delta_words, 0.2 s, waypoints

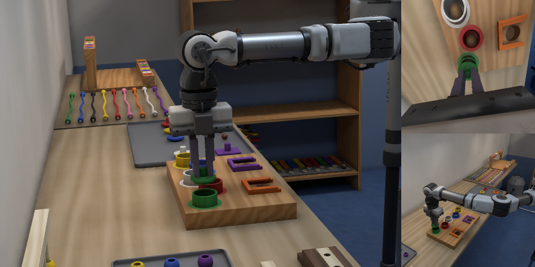R -14 379 1188, 0 100 -1, 99 0 16, 14. Base. Camera 481, -1 25 97, 100 5 0

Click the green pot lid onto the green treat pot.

R down 15 tipaway 0 close 7 B500500500
